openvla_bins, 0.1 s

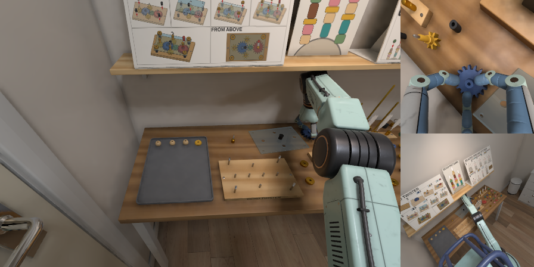R 486 -12 753, 39 67 63, -90 43 10, 30, tips 0 -23 133, 20 11 133, -20 11 133. Base. Head -3 42. Camera 518, 0 -74 -67

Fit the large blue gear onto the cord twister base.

128 130 129 130 123 134 54 128 128 128 128 128 128 128 128 128 128 128 128 128 128
